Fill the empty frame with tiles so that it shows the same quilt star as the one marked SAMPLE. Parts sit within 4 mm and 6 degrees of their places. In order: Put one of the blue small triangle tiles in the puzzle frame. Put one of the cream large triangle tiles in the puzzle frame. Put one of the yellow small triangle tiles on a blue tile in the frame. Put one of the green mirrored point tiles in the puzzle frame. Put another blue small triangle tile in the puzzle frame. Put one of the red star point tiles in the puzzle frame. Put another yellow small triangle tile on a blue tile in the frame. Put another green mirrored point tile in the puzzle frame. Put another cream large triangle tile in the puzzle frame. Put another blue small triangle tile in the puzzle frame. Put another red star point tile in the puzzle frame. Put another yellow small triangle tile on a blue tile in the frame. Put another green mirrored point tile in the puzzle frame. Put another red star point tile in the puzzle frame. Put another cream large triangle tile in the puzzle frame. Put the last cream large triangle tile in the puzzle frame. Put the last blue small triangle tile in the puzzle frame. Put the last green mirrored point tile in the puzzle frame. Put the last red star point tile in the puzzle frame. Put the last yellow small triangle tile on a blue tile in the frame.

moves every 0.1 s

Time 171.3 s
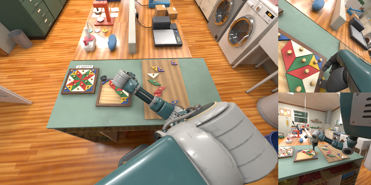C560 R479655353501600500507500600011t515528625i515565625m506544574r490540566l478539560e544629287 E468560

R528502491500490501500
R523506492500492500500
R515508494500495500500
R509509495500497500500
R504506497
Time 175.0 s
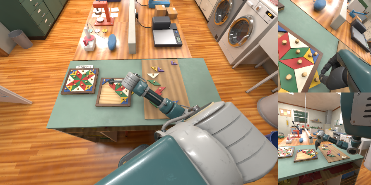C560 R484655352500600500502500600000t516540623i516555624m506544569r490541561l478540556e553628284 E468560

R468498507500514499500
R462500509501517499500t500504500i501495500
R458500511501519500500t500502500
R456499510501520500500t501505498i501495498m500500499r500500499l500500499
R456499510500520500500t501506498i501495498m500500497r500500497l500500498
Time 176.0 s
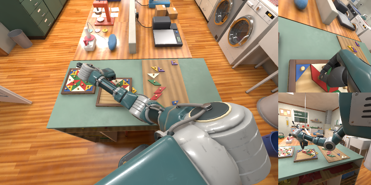C561 R446655362500600500559500581000t515542624i517553626m507543569r490541561l478540556e502618296 E468560

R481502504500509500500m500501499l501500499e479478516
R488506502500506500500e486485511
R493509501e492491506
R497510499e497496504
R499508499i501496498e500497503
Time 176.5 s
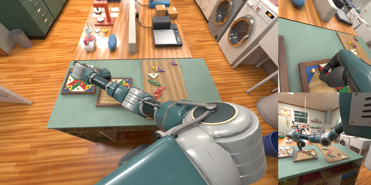C561 R440658363501600500567500575000t515542624i516553626m506544568r490541561l479540555e496611301 E468560

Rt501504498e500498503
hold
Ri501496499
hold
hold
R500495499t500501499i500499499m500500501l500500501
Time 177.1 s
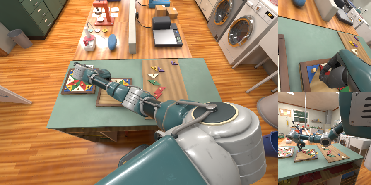C561 R440660363500600500567500575000t515542624i517553626m506544568r490541561l479540555e496611302 E468560

R499489499t500494500i499506500m500499504r500500502l500500502e503495509
R498488498500498500500t500487500i498512500m500500505r500498503l500500503e504494510
R498493498499495499500t500487500i498512500m500500505r500498503l500500502
R496498496498492498500m500500502r500499503l500500502
R495500496498490498500t500496500m500500501
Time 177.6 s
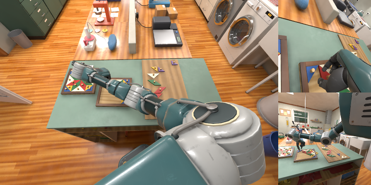C561 R439656363502600499562500579010t515529624i515565625m507544574r490539564l478540558e497610304 E468560

R494499496497488498500
R493499496496486498500t500500501r500501501l500499501
R492499495496484497500
R492500494496484498500
R492499494495484498500
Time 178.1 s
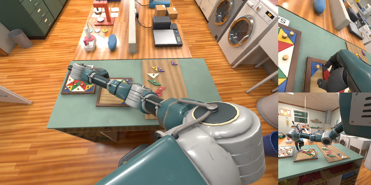C561 R436656361507600494541503591012t515528625i515566625m507544574r490540566l478539559e499610305 E468560

R492499495495485498500l501500500
R492499495495485498500
R492500495495485499500
R492500495495484499500
R492500495495484499500
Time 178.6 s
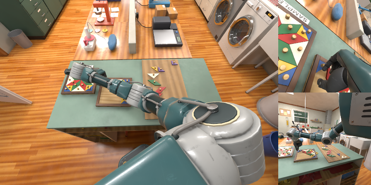C561 R432656359513598487516510598012t515528625i515566625m507544574r490540566l479539559e500610306 E468560

R492500495494485499500
R492499495494485499500
R492499495494485500500
R492499494494485500500
R492499494494485500500
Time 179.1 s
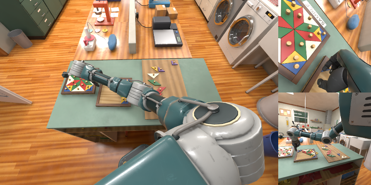C561 R428656357518597482489520597012t515528625i515566625m507544574r490540566l479539559e500609308 E468560

R492500495493485500500
R492500495493485500500e498493507
R492499495493485500500
R493499495493485501500
R493499495493486501500
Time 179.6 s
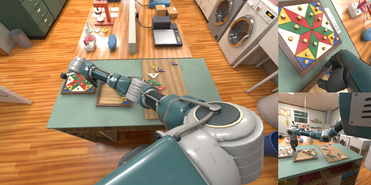C561 R425656354524594476465532588012t515528625i515566625m507544574r490540566l479539559e499606310 E468560

R493500494493486501500
R492500494493486501500
R492500495492485501500
R491499495492486502500
R492500495492486502500
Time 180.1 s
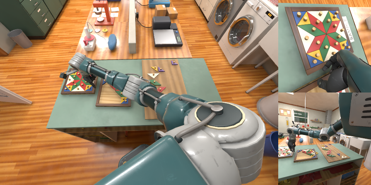C561 R421656352530591470444542572012t515528625i515566625m507544574r490540566l479539559e496602311 E468560

R492500495492486502500
R493500495492486502500
R492499494491486502500e487480505
R493499494491486502500e485477507
R492499495491487502500e481473505
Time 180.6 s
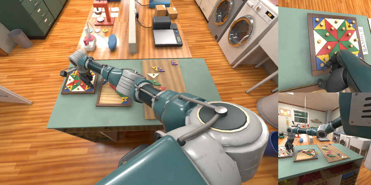C561 R418656350535587465428549549012t515528625i515566625m507544574r490540566l479539559e490595313 E468560

R493500495492488503500e477474502
R494499496493489503500e473470499
R495499497495492502500e468465493
R497499497496495501500e466462488
R500498495498497501500
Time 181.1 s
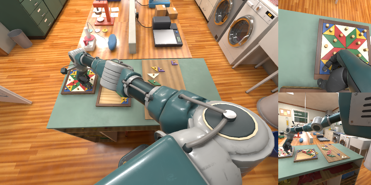C561 R414656349538584462419551530012t515528625i515566625m507544574r490540566l479539559e476580311 E468560

R503499493499498500500e496498498
R504499496500499500500e508507503
hold
hold
hold
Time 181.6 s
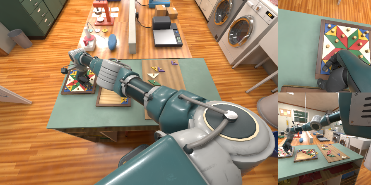C561 R415657348539584461418551528012t515528625i515566625m507544574r490540566l479539559e476579311 E468560

hold
hold
R502498497
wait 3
R502497497
R501497496500499501500
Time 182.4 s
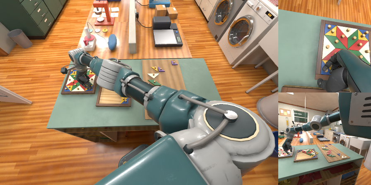C561 R414656348539584461418551528012t515528625i515566625m507544574r490540566l479539559e476580311 E468560

R502498496500497502500
R502499496500496502500
R500498497501494503500
R499498496501493504500
R499498495501492505500e510505506
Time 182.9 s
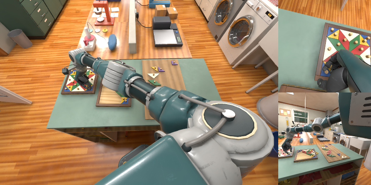C561 R414656348538586465414546520012t515528625i515566625m507544574r490540566l479539559e480583313 E468560

R500498496500492505500e507501505
R500498497500493504500e503498502
R500499497500495503500
R500499496500497502500
R500499496500498502500
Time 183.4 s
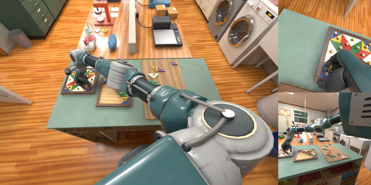C561 R413656347536588469410541512012t515528625i515566625m507544574r490540566l479539559e483585314 E468560

hold
hold
hold
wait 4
R502493498501500500500e504498506
R502488497502501499500e511499509
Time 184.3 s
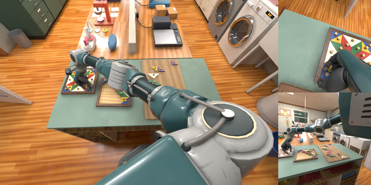C561 R413655347536588469409541511012t515528625i515566625m507544574r490540566l479539559e484585315 E468560

R504489497503502499500e515503510
R504495495504504500500e516508509
R506499495506506500500
R506499494508507499500
R508499494510509499500
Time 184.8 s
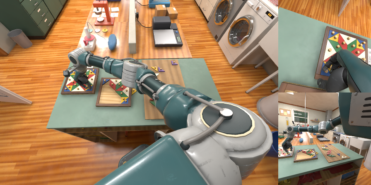C561 R415653346534590475411540522012t515528625i515566625m507544574r490540566l479539559e495589321 E468560

R508499493511510499500
R509499493512511500500
R508499492512511500500
R508499492512511500500
R508499492511511500500
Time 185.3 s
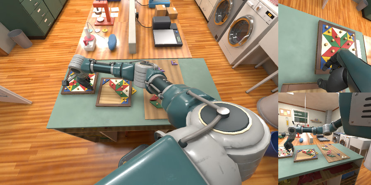C561 R419653344531594487417533546012t515528625i515566625m507544574r490540566l479539559e506594323 E468560

R509500493511511500500
R509500493511511501500
R509500493512511501500
R509500492511511501500
R508499493511511502500
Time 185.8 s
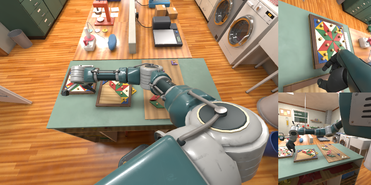C561 R424653341528596500428521566012t515528625i515566625m507544574r490540566l479539559e512597323 E468560

R509499493511511502500
R509500493511511503500
R509499493511511503500
R509500493511511503500
R508500493511512503500
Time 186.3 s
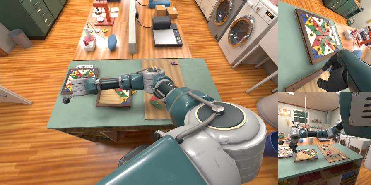C561 R428653339523596513442503581012t515528625i515566625m507544574r490540566l479539559e515601321 E468560

R508500493511512503500e499506495
R508500492511511504500e499506495
R508499494510510504500
R507500493508509503500
R506500495506507503500
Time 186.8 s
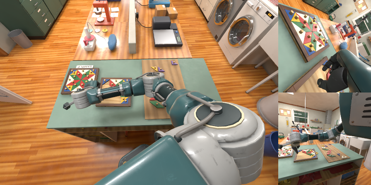C561 R432653337520595525458485590012t515528625i515566625m507544574r490540566l479539559e515605318 E468560

R504500496505505502500
R503500498504503501500
R501500497502502500500
hold
hold
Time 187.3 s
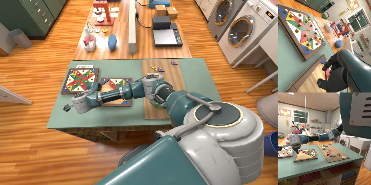C561 R434653336519594529464480591012t515528625i515566625m507544574r490540566l479539559e515606317 E468560

R500500499
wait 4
R499500500
hold
hold
hold
R499499499500501501500
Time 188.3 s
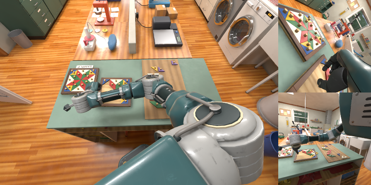C561 R433653337520594529464480591012t515528625i515566625m507544574r490540566l479539559e515606317 E468560

R500499500
R501500502500503502500
R502500504499504502500
R502500506498506504500
R503499508498508505500
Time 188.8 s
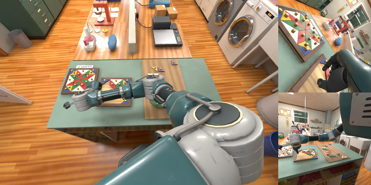C561 R434653339517595526470480593012t515528625i515566625m507544574r490540566l479539559e516607317 E468560

R504499511498510506500
R505499513497511506500
R505499513496512506500
R505499513496513506500
R504499512496513506500e499498501
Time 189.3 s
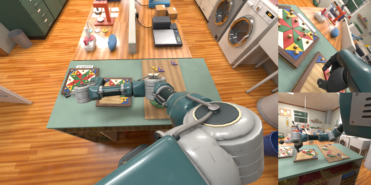C561 R436653345512598517490484598012t515528625i515566625m507544574r490540566l479539559e517608316 E468560

R505499513496512505500
R505499514496512505500
R505500513496513505500
R505500512495513505500
R505499512495512505500
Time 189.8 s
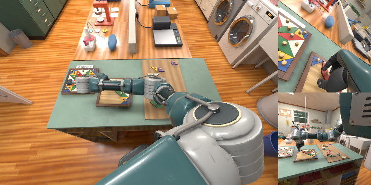C561 R438653352505600507513492599012t515528625i515566625m507544574r490540566l479539559e516608316 E468560

R505499514495512504500
R505499514495513504500
R504499513495513504500
R504499512495512504500
R504499511495511503500
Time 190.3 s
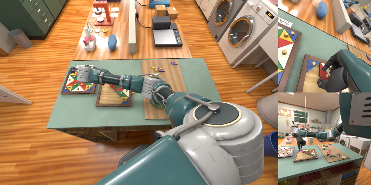C561 R440653358498600497534503594012t515528625i515566625m507544574r490540566l479539559e514607316 E468560

R504499510495510502500
R503499508496508502500
R502499506498506501500
R502500503499504501500
R501500501
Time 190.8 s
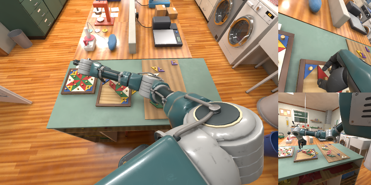C561 R441653362495599492546510588012t515528625i515566625m507544574r490540566l479539559e512606316 E468560

hold
R500499499500500500500
hold
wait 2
R502509501503501505500
R503519503506501510500
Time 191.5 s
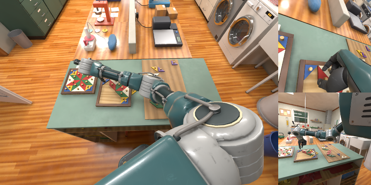C561 R442654363492599492546510588012t515528625i515566625m507544574r490540566l479539559e513607316 E468560

R503526502505501509500e515511494
R500523501t500503500i500499501e504505496
R497518499t500506500i500497501
R497511498i500496500
R498508497t500505500i501495500
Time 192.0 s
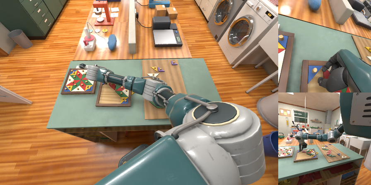C560 R441663365484599497546510588006t515533625i515563626m507544574r490540566l479539559e516610314 E468560

Rt500505500i501495500
Rt500505500i501496500
Rt500505500i501495500
Rt500505500i501495500
R499498497500500499500t500505500i500494500
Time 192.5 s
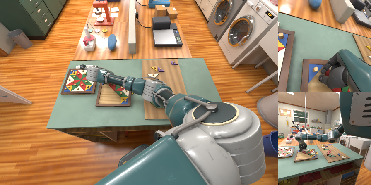C561 R441665365484599497546510588000t515540625i516557626m507544574r490540566l479539559e516610314 E468560

R498495497501500496500t500503499i500496499
R496491497502499493500t500506498i500493498m500500498r500500498l500500498
R495487497502499491500i501494498m500500497r500500497
R495488495502499491500m500500497r500500497l500500497
R497489496502499492500m500500497r500500497
